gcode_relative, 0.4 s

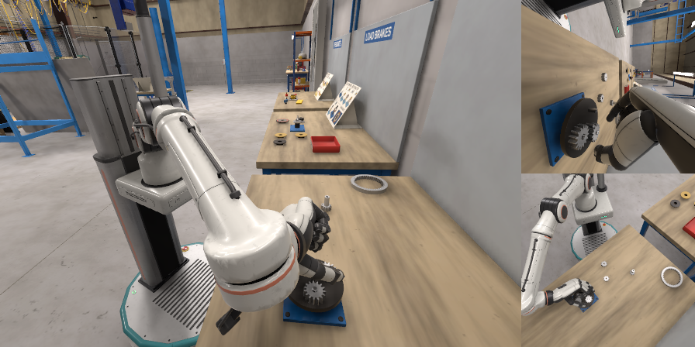R 746 -127 92, 51 52 -68, -73 68 -1, 37, tips 21 26 176, 22 108 177, 9 62 104, -14 55 90, -30 54 81. Base. Camera 832 -486 470, -49 75 -45, 85 52 -5

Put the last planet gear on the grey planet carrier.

G91 G1 X-27.3 Y19.5 Z10.9 A0.1 B-0.1 C-4.7 S37.7
M100 (middle) -0.2 0.0 1.0
M100 (ring) 0.1 1.3 2.8
M100 (little) -0.5 1.0 2.2
